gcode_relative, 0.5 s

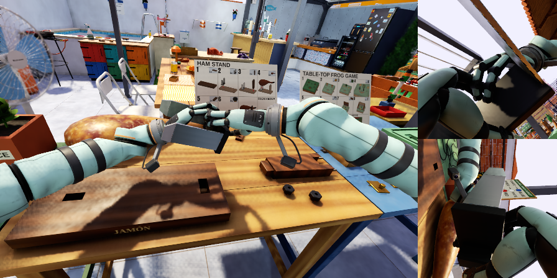R 629 -164 192, 72 26 -64, 5 90 42, 56, tips 12 6 104, 18 72 105, 4 78 105. L 641 -147 191, -2 -96 -29, -1 29 -96, 53, tips 13 -4 105, 18 -70 105, 4 -71 105. Base. Head -15 13. Camera 276 -26 402, 80 -25 -54, -24 -97 9

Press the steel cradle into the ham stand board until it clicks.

T1 G91 G1 X-19.1 Y-7.4 Z17.0 A0.0 B0.0 C0.0 S57.1
T1 M100 (middle) 0.3 -3.4 1.0
T2 G91 G1 X0.0 Y0.0 Z0.0 A0.0 B0.0 C0.0 S38.7
